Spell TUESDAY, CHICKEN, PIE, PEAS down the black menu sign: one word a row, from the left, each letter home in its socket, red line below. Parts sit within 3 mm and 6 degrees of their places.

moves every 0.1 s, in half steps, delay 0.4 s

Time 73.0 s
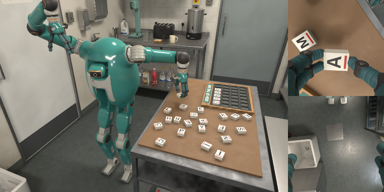C527 R390570528500600500590501457126t500425646i512574647m488574647e341546573 L566646541500600500446500584036t500527645i512474646m488474647e568611612

L567502531500402500500
L568500532500402500500
L567500535502400499500e496504511
L567500535502400499500e498506505
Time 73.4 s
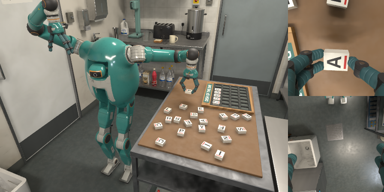C527 R389570528500600500590501457126t500425646i512574647m488574647e341547573 L581644548499600500404499527036t500527645i512474646m488474647e566611617

L566500533502400499500e497504504
L565500536502402499500e498500501
L565500536502402499500e499500498
L565500536500400500500e503500496
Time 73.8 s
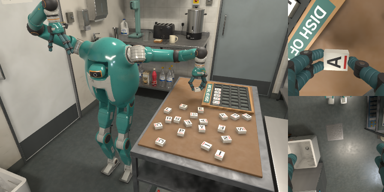C527 R390570528500600500590500457126t500425646i512574647m488574647e342546573 L595644555499600500411499455036t500527645i512474646m488474647e565611619

L565500536500400500500e506498493
L564500538502402499500e507496490
L565500540502402499500e507494486
L564500538502402499500e508494483
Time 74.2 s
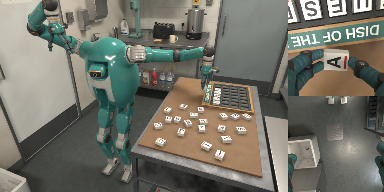C527 R389570528500600500590501457126t500425646i512574647m488574647e341547573 L609644563499600500464500407036t500527645i512474646m488474647e565611618

L564502538502400499500e510492480
L562504539500402500500e511490477
L558512535500412500500e511492475
L549520530502422499500e511496475
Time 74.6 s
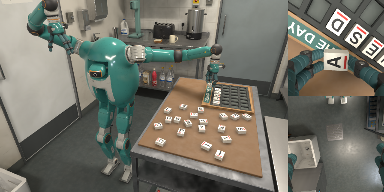C527 R389570528500600501590501457126t500425646i512574647m488574647e341547573 L623644572499600500536500407036t500527645i512474646m488474647e567610615

L537522523502442499500e507500481
L525516515502464499500
L512508508501482497500
hold
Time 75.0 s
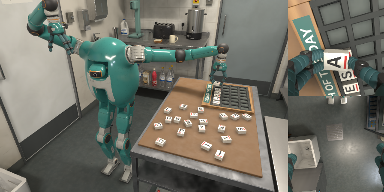C527 R390570528500600500590501457126t500425646i512574647m488574647e341546573 L635647580499600500586501449036t500527645i512474646m488474647e570608610

hold
hold
L494504507500502500500
L492508512
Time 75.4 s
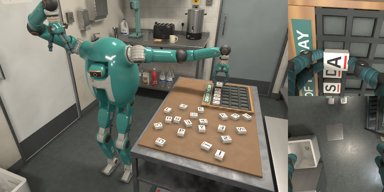C527 R389570528500600500590501457126t500425646i512574647m488574647e341546573 L638649582500600500594500465036t500527645i512474646m488474647e570608608

L494514511500502500500
L499516503
L500518500
L500518500
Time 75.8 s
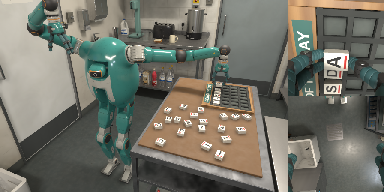C527 R390570528500600500590501457126t500425646i512574647m488574647e341546573 L637650583500600500593500464036t500527645i512474646m488474647e569609610

L500514500
L500510500
L500506500
L500504500
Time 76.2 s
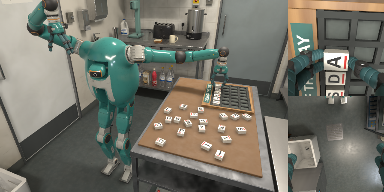C527 R390570528500600500590501457126t500425646i512574647m488574647e341546573 L637653584501600500593500463036t500527645i512474646m488474647e569611610

hold
hold
hold
Lt500497499i500502499m500504499
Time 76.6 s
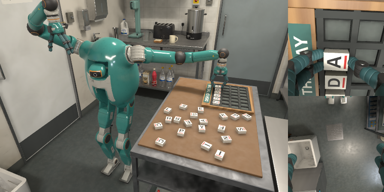C527 R390570528500600500590501457126t500425646i512574647m488574647e341546573 L637655584501600500593500463036t500527645i512474646m488474647e569612610

Lt500499500i500501500m500501500
Lt500501500i500498500m500498500
Lt500502500i500497500m500497500
L500492500t500504500i500496500m500496500
L499482498t500506500i500495500m500494500
L494474487500504500500
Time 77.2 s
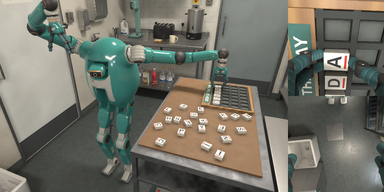C527 R390570528500600500590501457126t500425646i512574647m488574647e341546573 L637655584501600500593500463037t500528645i512473646m488474647e569612610

L486472475500508500500
L478474457500514500500e504502489
L469476439501520502500e503506483
L460482419500528500500e506508480
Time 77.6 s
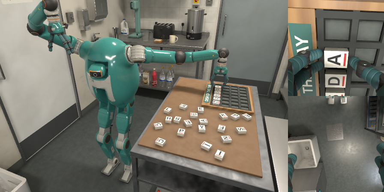C527 R390570528500600500590501457126t500425646i512574647m488574647e341546573 L637653583501600500593500463047t500533645i512469646m488469647e569610610

L452486406500532500500
L447492395498536501500e510494473
L445498391499536503500
L444500389501536502500
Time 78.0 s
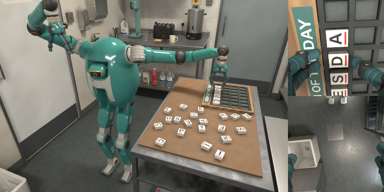C527 R389570528500600500590501457126t500425646i512574647m488574647e341546573 L632647573500600501588500452050t500534645i512467646m488467647e570611608

L444500389500538500500e514482454
L444500389498538501500
L445500391498536501500
L444498389498536501500
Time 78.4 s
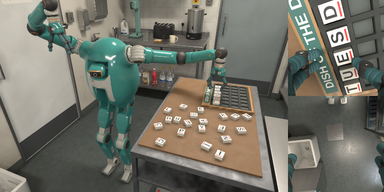C527 R389570528500600500590501457126t500425646i512574647m488574647e341546573 L620646550500600501572500431051t500534645i512467646m488467647e572610600

L444498389498538501500e506470429
L444500389498538501500
L444500389500536500500
L443498387498536501500
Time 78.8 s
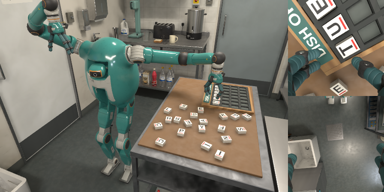C527 R389570528500600500590501457126t500425646i512574647m488574647e341546573 L609646526500600501550500414051t500534645i512467646m488467647e574607587

L446500388498538501500
L444500389498538501500
L445502391498536501500
L452512406498532501500
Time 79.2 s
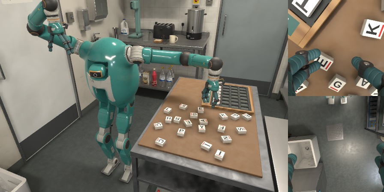C527 R390570528499600500590501457126t500425646i512574647m488574647e341547573 L597646501500600501524501403051t500534645i512467646m488467647e574601568

L460520419497526499500
L469524439497520499500
Re502500499 L480524456500514500500e478514457
L488518475500508500500
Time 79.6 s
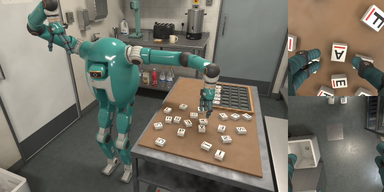C527 R389570528499600500590501457126t500425646i512574647m488574647e341547573 L585647478500600501497501400051t500534645i512467646m488467647e568594548

hold
hold
hold
L504518505
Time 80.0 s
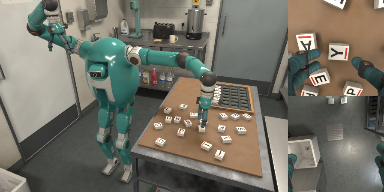C527 R390570528499600500590501457126t500425646i512574647m488574647e342546573 L579651466500600501484501401051t500534645i512467646m488467647e563595538

L506536508
L505536506
L503522501
L500510500
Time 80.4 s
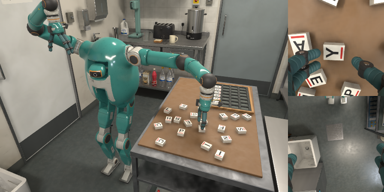C527 R389570528500600500590501457126t500425646i512574647m488574647e341547573 L579652466500600500483500401051t500534645i512467646m488467647e563596539

hold
L500500500
hold
Lt500496500i500504500m500504500
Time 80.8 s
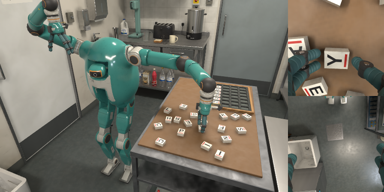C527 R390570528500600500590501457126t500425646i512574647m488574647e341547573 L580658467500600500483500401051t500534645i512467646m488467647e563598539

Lt500495500m500505500
Lt500495500i500505500m500505500
Lt500495500i500504500m500505500
Lt500498500i500501500m500502500
Lt500490498i500507499m500508498
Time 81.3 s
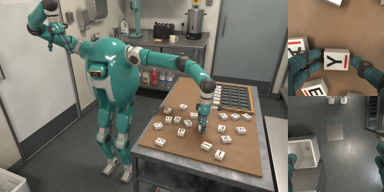C527 R390570528500600500590501457126t500425646i512574647m488574647e341547573 L580658467500600500483500401045t500532645i512470646m488469647e564598540

Lt500484495i500512497m500513496
hold
Lt500487496m500511497
Lt500489497i500510498m500510498
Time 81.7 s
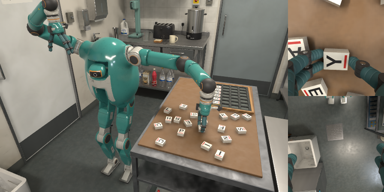C527 R390570528500600500590501457126t500425646i512574647m488574647e341547573 L580658467500600500483500401037t500527645i512473646m488473647e563598539

Lt500490497i500509498m500509498
Lt500491498i500508499
Lm500508499
L500492500t500492498i500507499
L501480502500498500500m500507499
L506470513500496500500t500493498i500505498m500506498
L513468527500492500500t500494499i500505499m500505499
Re500500500 L522468547501486502500t500495499i500504499m500504499e523492544
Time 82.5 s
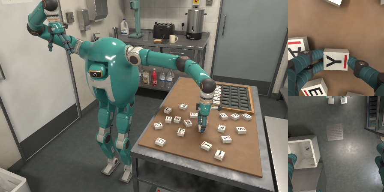C527 R390570528500600500590501457126t500425646i512574647m488574647e341547573 L580658467500600500483500401036t500527645i512474647m488474647e564598540

L532468564501480502500e527504562
L541472584500474500500e534514577
L551474600502470499500
L557478613500466500500
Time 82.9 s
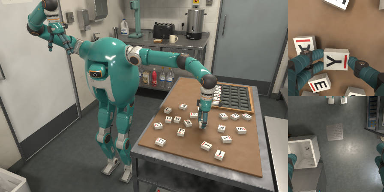C527 R389570528500600500590501457126t500425646i512574647m488574647e341547573 L582652471500600500488500401036t500527645i512474646m488474647e566594545

L560484620500462500500
L558490621502462499500
L558498619503464501500
L558502619503462501500
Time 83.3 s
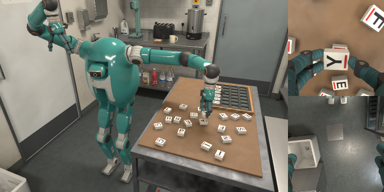C527 R390570528500600500590500457126t500425646i512574647m488574647e341547573 L591646490500600500508500400036t500527645i512474646m488474647e573598564

L558500619502462499500
L560500620500464500500
L560502620500464500500e487512572
L558502619503462501500e485516562
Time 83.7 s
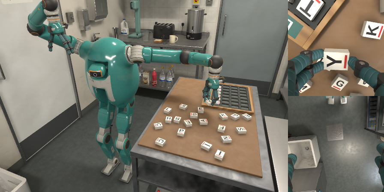C527 R389570528500600500590500457126t500425646i512574647m488574647e341547573 L604644516500600500535500406036t500527645i512474646m488474647e575602586

L558502619503462501500e484508556
L559500618500462500500e485498553
L560500620500464500500e486492546
L560500620500464500500e488488536
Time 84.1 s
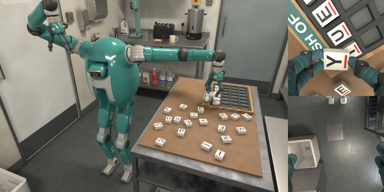C527 R389570528500600500590500457126t500425646i512574647m488574647e341547573 L616644542500600500560500420036t500527645i512474646m488474647e572604602

L559502618502464499500e492484526
L554508607502466499500e496486515
L546516593502470499500e498490505
L535520570502478499500
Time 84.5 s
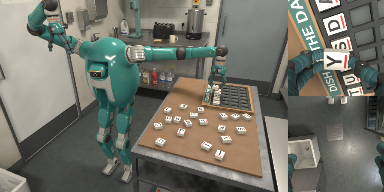C527 R390570528500600500590500457126t500425646i512574647m488574647e341547573 L629644568499600499580500439036t500527645i512474646m488474647e570603612

L524522546502486499500
L513516523
L505506506501498497500
hold
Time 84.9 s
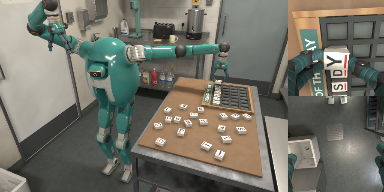C527 R390570528500600500590500457126t500425646i512574647m488574647e341547573 L639646590499600500592501460036t500527645i512474646m488474647e569600613

hold
L498510501
L498522501
L499524498
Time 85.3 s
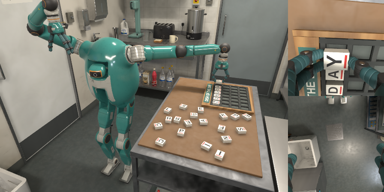C527 R390570528500600500590501457126t500425646i512574647m488574647e341547573 L641649595500600500593500464036t500527645i512474646m488474647e569600613

L501518497
L500514500
L500510500
L500506500
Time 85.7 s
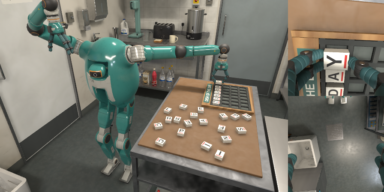C527 R390570528500600500590501457126t500425646i512574647m488574647e341547573 L641652595500600500593500464036t500527645i512474646m488474647e569602613

L500504500
hold
hold
L500500500
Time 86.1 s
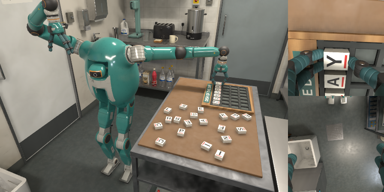C527 R389570528500600500590501457126t500425646i512574647m488574647e341547573 L641654595500600500593500464036t500527645i512474646m488474647e569603613

hold
Lt500496499i500503499m500503499
Lt500499500i500501500m500501500
Lt500501500i500499500m500499500
Lt500502500i500498500m500498500
L500498500t500503500i500496500m500497500
L500490500t500504500i500495500m500496500
L497482499i500497500m500496500
L489476490500502500500i500498500
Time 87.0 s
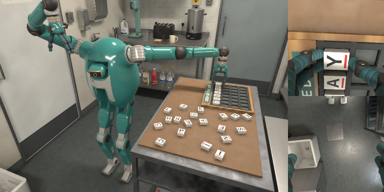C527 R390570528500600500590501457126t500425646i512574647m488574647e341547573 L641655595500600500593500464039t500529646i512473647m488473647e569604613

L479472479500504500500
L463474464500508500500e491506519
L448476449501512502500e489514523
L431482433499518503500e488520521
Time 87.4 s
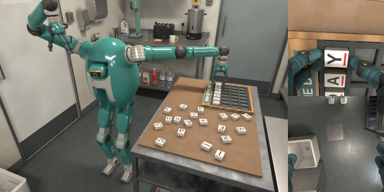C527 R390570528500600500590501457126t500425646i512574647m488574647e341547573 L641652594500600500593500464046t500532646i512469647m488469647e569602614

L419488421498520501500
L410496412500522500500
L406500407501522502500
L405500405499522503500e503524483
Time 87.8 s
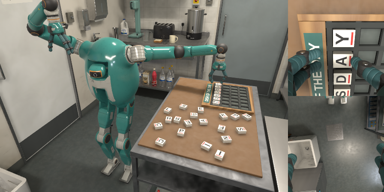C527 R390570528499600500590501457126t500425646i512574647m488574647e342546573 L632647585500600501590500457048t500533646i512468647m488468647e566604619

L405500405499522503500e509526472
L407500404499522503500e514520463
L405500405499522503500e516514455
L405500405501524502500
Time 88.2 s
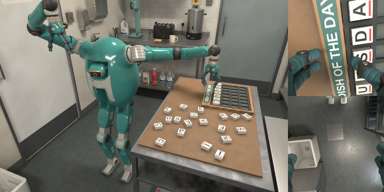C527 R389570528500600500590501457126t500425646i512574647m488574647e341547573 L613646566501600501583500444048t500533646i512468647m488468647e565609619

L407498404501524502500e523482445
L407500404499522503500e524474438
L406500407498522501500
L406500407498522501500
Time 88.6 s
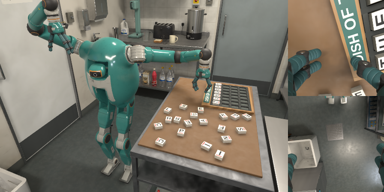C527 R390570528500600500590501457126t500425646i512574647m488574647e341547573 L593646546501600500572500431048t500533646i512468647m488468647e569612610

L408500406499522503500
L408498406501522502500
L408498406500522500500
L408500406498522501500
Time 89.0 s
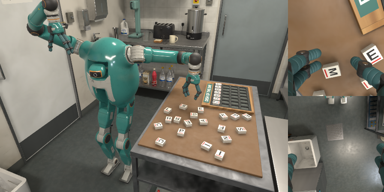C527 R390570528499600500590501457126t500425646i512574647m488574647e341547573 L573646525501600500559500419048t500533646i512468647m488468647e573608594

L406500407499522503500
L408498406499522503500
L409502408498522501500
L414512414498522501500
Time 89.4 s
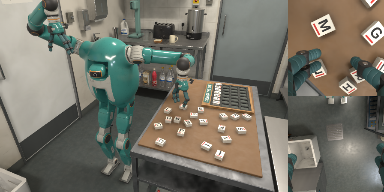C527 R390570528499600500590501457126t500425646i512574647m488574647e341547573 L553646504501600501545500411048t500533646i512468647m488468647e574602571

L426522426499518503500
L447526448499512503500
L466522465498508501500
L485514483
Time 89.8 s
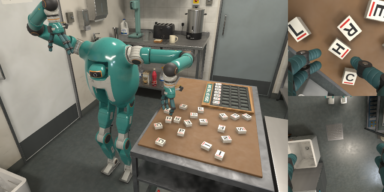C527 R390570528499600500590501457126t500425646i512574647m488574647e341547573 L533647484501600501530501405048t500533646i512468647m488468647e567587547

hold
hold
hold
L501522497t500496500i500504500m500505500
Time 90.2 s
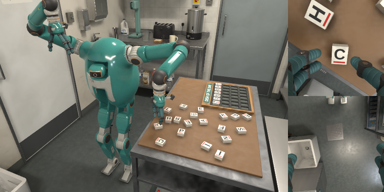C527 R389570528499600500590501457126t500425646i512574647m488574647e341547573 L523651474501600501521500402048t500533646i512468647m488468647e556570536

L503540496t500495500i500510500m500511500
L504536498t500495500i500506500m500505500
L502520499t500495500i500505500m500506500
L500510500t500495500i500504500
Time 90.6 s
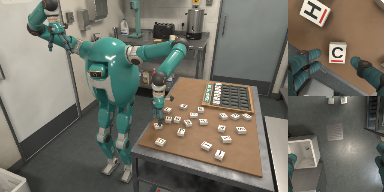C527 R390570528499600500590501457126t500425646i512574647m488574647e341547573 L523652474500600500521500402047t500533646i512468647m488468647e555570536

Lt500497499i500503499m500503499
Lt500490497i500508498m500508498
Lt500488496i500509497m500510497
Lt500488496i500509497m500510497
